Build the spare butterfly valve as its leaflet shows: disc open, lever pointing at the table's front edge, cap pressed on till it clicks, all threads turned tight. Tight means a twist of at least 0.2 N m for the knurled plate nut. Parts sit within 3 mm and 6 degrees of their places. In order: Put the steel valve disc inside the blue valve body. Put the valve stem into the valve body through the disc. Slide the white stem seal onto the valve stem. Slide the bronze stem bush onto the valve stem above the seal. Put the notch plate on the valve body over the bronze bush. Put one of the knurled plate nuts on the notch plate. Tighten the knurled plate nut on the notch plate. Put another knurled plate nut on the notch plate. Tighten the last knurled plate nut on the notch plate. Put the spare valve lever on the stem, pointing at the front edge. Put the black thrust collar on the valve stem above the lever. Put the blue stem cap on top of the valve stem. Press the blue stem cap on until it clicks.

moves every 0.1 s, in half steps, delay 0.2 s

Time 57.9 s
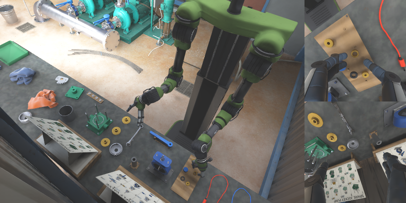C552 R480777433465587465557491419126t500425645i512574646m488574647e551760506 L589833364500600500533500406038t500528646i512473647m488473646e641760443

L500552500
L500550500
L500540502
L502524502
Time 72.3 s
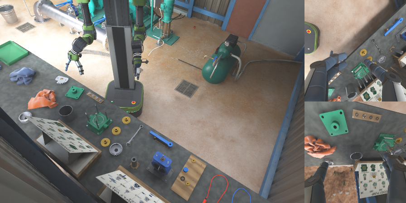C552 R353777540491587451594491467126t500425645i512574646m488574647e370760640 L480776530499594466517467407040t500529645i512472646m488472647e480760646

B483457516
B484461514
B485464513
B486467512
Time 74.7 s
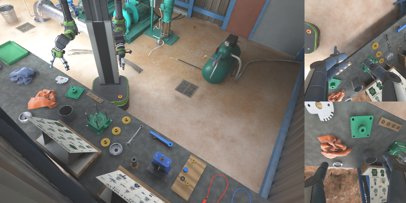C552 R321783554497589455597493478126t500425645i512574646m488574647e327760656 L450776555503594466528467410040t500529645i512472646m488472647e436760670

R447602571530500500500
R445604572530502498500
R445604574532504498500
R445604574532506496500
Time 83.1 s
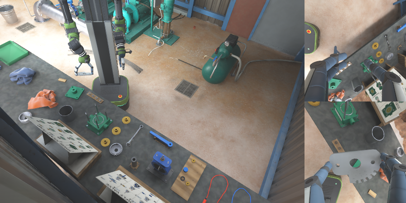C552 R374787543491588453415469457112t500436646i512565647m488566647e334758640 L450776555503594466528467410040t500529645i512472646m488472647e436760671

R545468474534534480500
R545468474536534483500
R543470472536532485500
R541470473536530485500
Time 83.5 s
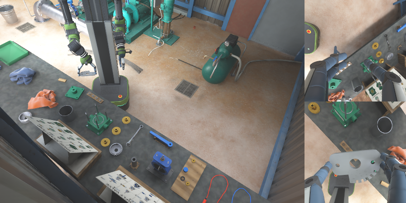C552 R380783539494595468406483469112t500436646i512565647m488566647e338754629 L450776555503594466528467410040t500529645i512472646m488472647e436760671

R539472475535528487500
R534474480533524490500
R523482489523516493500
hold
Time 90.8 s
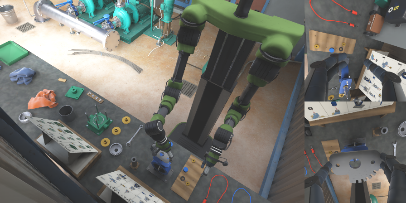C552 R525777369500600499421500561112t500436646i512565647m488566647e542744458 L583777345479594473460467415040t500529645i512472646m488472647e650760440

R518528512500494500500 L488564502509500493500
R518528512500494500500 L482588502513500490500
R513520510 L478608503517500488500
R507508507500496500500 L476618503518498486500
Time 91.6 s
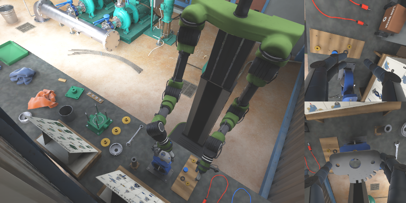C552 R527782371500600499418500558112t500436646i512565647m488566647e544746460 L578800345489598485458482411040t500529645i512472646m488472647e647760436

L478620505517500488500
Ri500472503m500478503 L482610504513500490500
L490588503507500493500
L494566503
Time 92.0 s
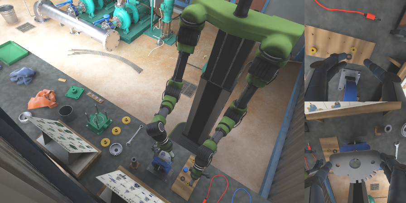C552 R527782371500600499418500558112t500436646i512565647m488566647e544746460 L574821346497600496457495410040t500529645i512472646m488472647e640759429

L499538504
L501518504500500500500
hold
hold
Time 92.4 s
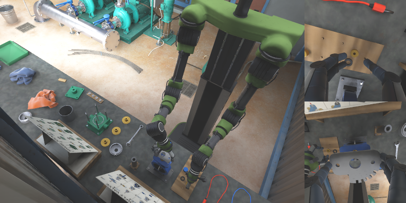C552 R527782371500600499418500558112t500436646i512565647m488566647e544746460 L573833346500600500457500410040t500529645i512472646m488472647e637758425

R500498502
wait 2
R500510502500504498500 L500512500
R502526502499508496500 L502526500
R502542502 L502542500
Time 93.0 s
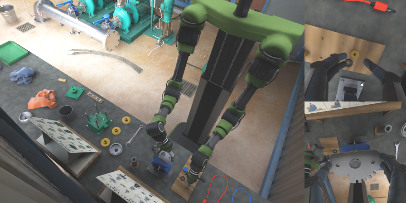C552 R527782371500600499418500558112t500436646i512565647m488566647e544746460 L573834346500600500457500410040t500529645i512472646m488472647e637758425

R502552502 L502548500
R502554502498502498500 L500546502
R500550502 L500538502
R500538502 L500524502
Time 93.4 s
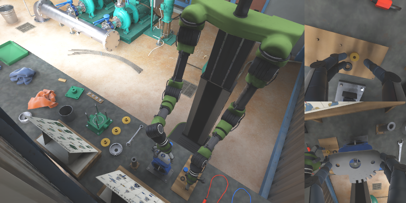C552 R527788371501600499420502560112t500436646i512565647m488566647e544747462 L573840346500600500457500410040t500529645i512472646m488472647e635758424

R500528502
R502522504 L500502502
R502520504
R502522504
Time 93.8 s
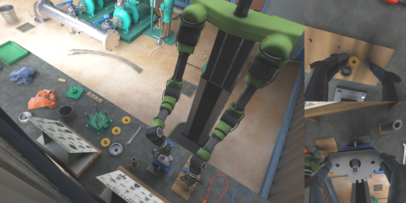C552 R527796371502600498420503561112t500436646i512565647m488566647e544747463 L573845346500600500457500410040t500529645i512472646m488472647e634757422

R501526504
hold
R501516504
hold
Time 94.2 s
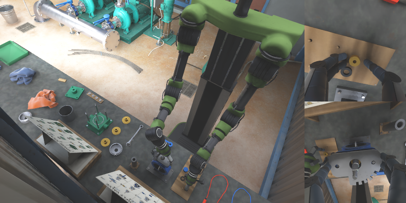C552 R527798371503600497420504560113t500436646i512565647m488566647e544747463 L573845346500600500457500410040t500529645i512472646m488472647e634757422

hold
hold
R501502504
R500494502498500502500
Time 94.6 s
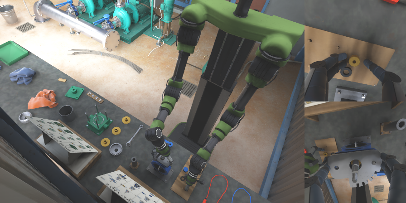C552 R527799371503600497420504560112t500436646i512566647m488566647e544748463 L573845346500600500457500410040t500529645i512472646m488472647e634757422

R500486502494500503500
R501488504492498503500
hold
hold
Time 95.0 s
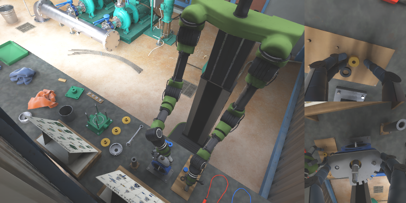C552 R527799371502600496420504560112t500436646i512566647m488567647e545748464 L573845346500600500457500410040t500529645i512472646m488472647e634757422

hold
hold
R500496502
hold
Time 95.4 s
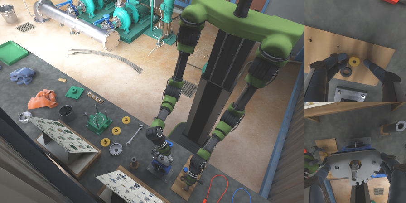C552 R527799371501600494419504559112t500436646i512566647m488566647e545749465 L573845346500600500457500410040t500529645i512472646m488472647e634757422

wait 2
R500498502500498500500
R500500502500498502500
hold
R502502502502500504500
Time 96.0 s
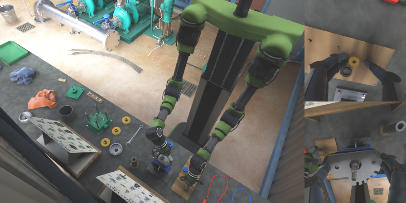C552 R527799371501600494419504559112t500436646i512566647m488566647e545749465 L573845346500600500457500410040t500529645i512472646m488472647e634757422

hold
hold
hold
R501498504
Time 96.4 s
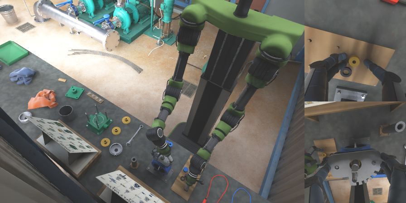C552 R527799371499600495419502559112t500436646i512566647m488566647e545748464 L573845346500600500457500410040t500529645i512472646m488472647e634757422

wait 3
R500498502t500523502i500478503m500483502
R500500502500500502500t500508501i500493501m500494501
Rt500499500i500501500m500501500
R502500502502500504500t500498500i500502500m500502500
R502500502502500504500t500497501i500503501m500503501
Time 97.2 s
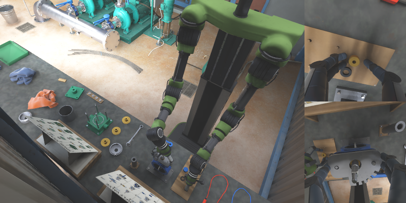C552 R527800371499600496419502559114t500435645i512566647m488567646e545748464 L573845346500600500457500410040t500529645i512472646m488472647e634757422

R502500502502500504500t500497501i500504501m500504501
R501500504502500504500t500492500i500505500m500504500
R500500502
hold
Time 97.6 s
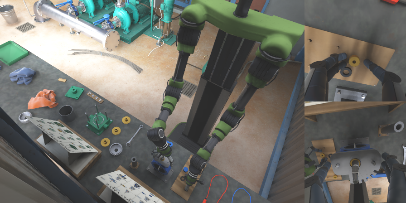C552 R527800371497600497419499559124t500431646i512571647m488572647e545748464 L573845346500600500457500410040t500529645i512472646m488472647e634757422

Rm500501500
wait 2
R501498504 L500500502500498500500t500495500i500505500m500506500
R501496504 L500502502
Lt500495500m500506500
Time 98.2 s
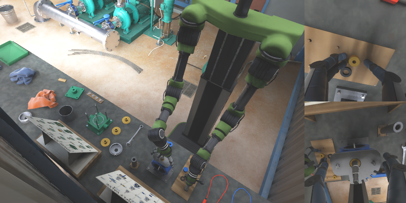C552 R527800371496600498419498559126t500425645i512574647m488574647e546748463 L573845346500600500457500410040t500529645i512472646m488472647e634757422

R500494502 L500502502t500495500i500505500m500506500
R502478502 Lt500495500m500506500
R502458502 Lt500495500i500505500m500506500
R502428502 L500498502t500495500i500505500m500506500
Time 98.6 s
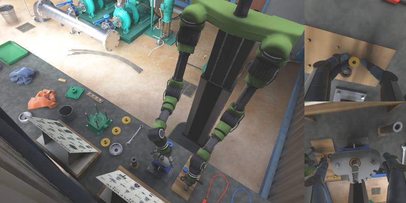C552 R527799371496600498419498559126t500425645i512574647m488574647e546748464 L573846346500600500458500409026t500522645i512478646m488480647e634757422

R501408504 Lt500499500i500505500m500501500
R494398515 Lt500501500i500505500
R486404532 Lt500494498i500502499m500505498
R470432564 Lt500485494i500507497m500511496
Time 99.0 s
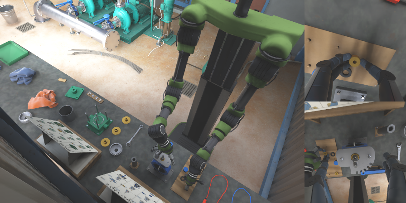C552 R527788371496600497419498559126t500425645i512574647m488574647e545748463 L573846346500600500458500409020t500520646i512483647m488483647e634757422

R456464594 Lt500482493i500509496m500513495
R449490618498498500500 Lt500485494i500511496
R449502623492494501500 L501496504m500514495
R461510616483488506500 L501488504i500512496
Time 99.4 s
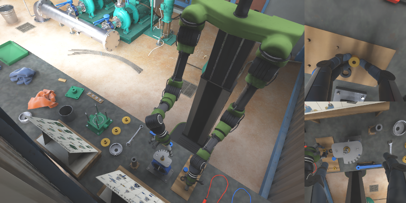C552 R522778381496600497419499559126t500425645i512574647m488574647e544749466 L573846346500600500458500409016t500516645i512483646m488484647e634757422

R477514600475482509500 L500474502500498500500t500486494i500512495
R492518580467478510500 L498456502500492500500t500485494i500513495
R502520564465476511500 L494438503500484500500m500514495
R509520551463476513500 L487414508500474500500m500515494
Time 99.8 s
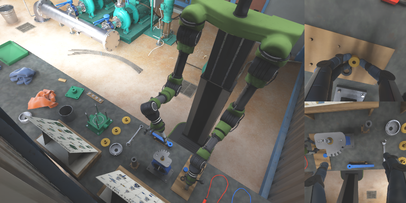C552 R516780399494599486415502553126t500425645i512574647m488574647e547755482 L573844346500600500458500409016t500516645i512483646m488484647e634757422

R512520545463474513500 L481394510500464500500t500484493i500513495
R511522541461474513500 L477378511500456500500t500482492i500515494m500517493
R513522541461474513500 L477372511500452500500t500481492i500516494
R515522540459476511500 L477368511500450500500
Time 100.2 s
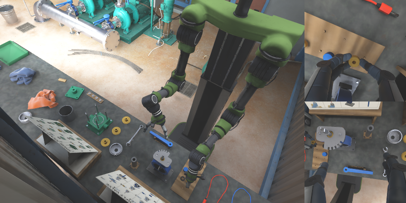C552 R517783407491593465408506539126t500425645i512574647m488574647e554759496 L570830347500600500472500404016t500516644i512483646m488484647e635758424

R515522538459474511500 L475368511500450500500
R515522538459474513500 L474368514500450500500m500518493
R515522536461474513500 L468370516502452500500
R515522536461476513500 L457374524502454500500
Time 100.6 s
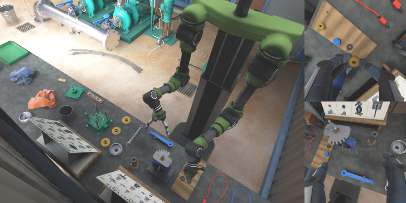C552 R519786413492582444403507524126t500425645i512574647m488574647e563760508 L566809349500600499500499400015t500516644i512484646m488484647e632757424

R513522537461476513500 L442382532502456498500
R513520535463476511500 L423398544500462498500
R512516533465478511500 L406418556500470498500
R509512523 L394442566500478500500
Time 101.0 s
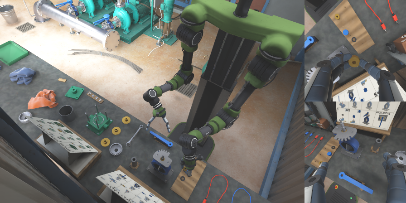C552 R521789417495570429401504511126t500425645i512574647m488574647e571759515 L560791352499600500522500403015t500516644i512484646m488485647e624754420

R506504513486492504500 L386464571
L384480573
L383492576502498500500
L384498573
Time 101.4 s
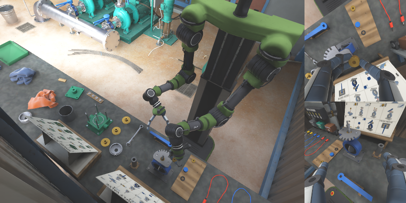C552 R522791421500558418400501501126t500425645i512574647m488574647e576758516 L541780363500600499537499407015t500516644i512484646m488485647e610749418

R502500500 L392508570
L422530552
L456552532
L484562514
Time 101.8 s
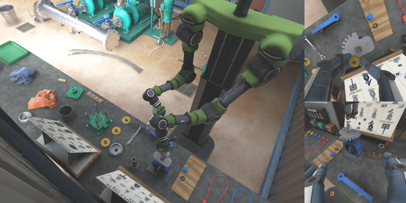C552 R522791421500557418400501500126t500425645i512574647m488574647e576758516 L523780374501600500537500407015t500516644i512484646m488485647e597742419

L497558504
L502540502
hold
hold
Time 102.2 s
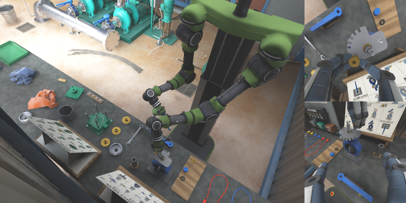C552 R522792421500557418400501500126t500425645i512574647m488574647e576758516 L519790377501600500537500407015t500516644i512484646m488485647e594739421

R502498502 Lt500482492i500517493
hold
hold
hold
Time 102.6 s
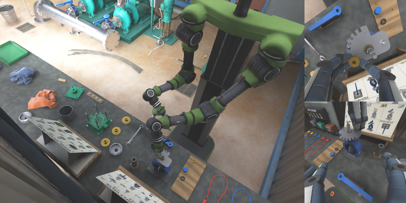C552 R522791421500557418400501500126t500425645i512574647m488574647e576758516 L518792377500600500537500407015t500516644i512484646m488485647e594740421

hold
hold
R504500499 L504498499
L506498499
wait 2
R504498499
hold
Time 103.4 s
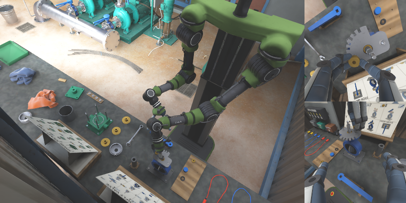C552 R522792421500557418400501500126t500425645i512574647m488574647e576758516 L519792377500600500537500407015t500516644i512484646m488485647e594740421

hold
L502506500504500499500
L504512499508500499500
L504516499
L504516499
L504516499
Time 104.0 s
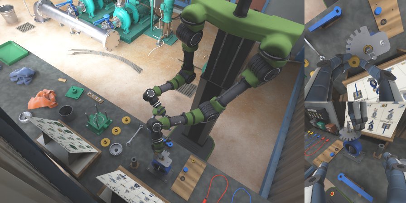C552 R522792421500557418400501500126t500425645i512574647m488574647e576758516 L519792377500600501537501407015t500516644i512484646m488485647e594740420

L504514499
hold
L502504502500504500500
L502502502500528500500
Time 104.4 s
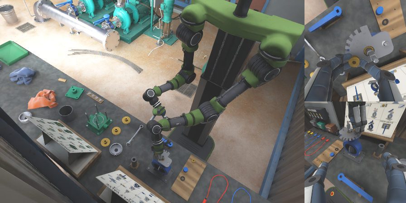C552 R522792421500557418400501500126t500425645i512574647m488574647e576758516 L519795376501600504537503407015t500516644i512484646m488485647e594739420

L502502502500556500500
L502502502500580500500
L502502502500590500500
L502502502500594500500
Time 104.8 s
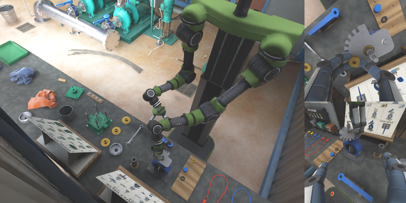C552 R522792421500557418400501500126t500425645i512574647m488574647e576758516 L519796376501600504530503405015t500516644i512484646m488485646e595741420

L502502502500594500500
L502502502500594500500
L502502502498594502500
L502502504498594502500
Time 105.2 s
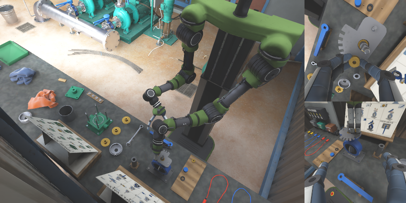C552 R522792421500557418400501500126t500425645i512574647m488574647e576758516 L519796376503600503476504403015t500517644i512484646m488485646e602745422

L502502502498590502500
L502502502500566502500
hold
hold
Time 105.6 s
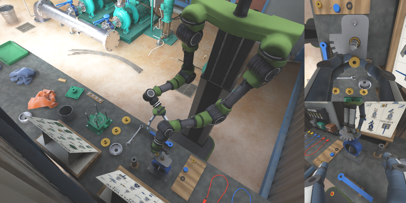C552 R522792421500557418400501500126t500425645i512574647m488574647e576758516 L519796377504600501436504423015t500517645i512484646m488485646e608749422

hold
hold
hold
L502500502t500491497i500509497m500509497
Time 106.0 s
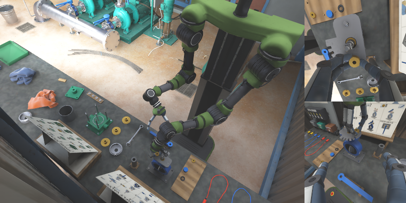C552 R523792421500557418400501500126t500425645i512574647m488574647e575758516 L518796377504600501420503439015t500517644i512484646m488485646e609749422

Lt500501500i500501500m500501500
Lt500501500i500499500m500499500
Lt500502500i500497500m500497500
L504500503500498500500t500503500i500496500m500496500
L507500505498494500500t500508500i500492500m500490500
L509498507498490500500t500517500i500483500m500482499
L509498509498486502500t500523500i500478500m500477499
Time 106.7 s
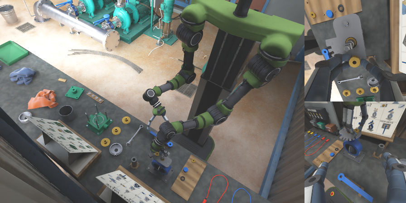C552 R522792421500557418400501500126t500425645i512574647m488574647e575758516 L519796377504600501421503439023t500521645i512480646m488481647e609749422

L509498511500484502500t500526500i500474500m500474500
L510498513500482502500t500522500i500477500m500477500
L512498513498482502500
L512498513498480502500
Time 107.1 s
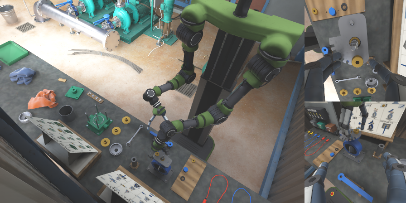C552 R523792421500557418400501500126t500425645i512574647m488574647e576758516 L520796378503600500426502433076t500547645i512455647m488454647e611750423

L512500513498480502500m500498500
L512500513500480502500
L512500513501482504500
L512498513500484502500
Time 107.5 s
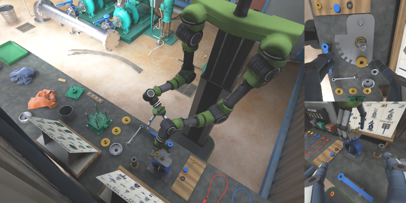C552 R522792421500557418400501500126t500425645i512574647m488574647e576758516 L521796380502600500433501426096t500557645i512444647m488444647e612751424

L509498511500486502500
L507498509498488502500
hold
L504500503500496500500
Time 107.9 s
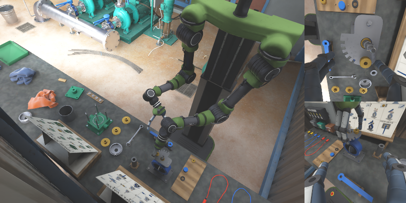C552 R523792421500557418400501500126t500425645i512574647m488574647e576758516 L522796382500600500440500420096t500557645i512444647m488444647e613752426

L504498501500498500500
hold
hold
hold
hold
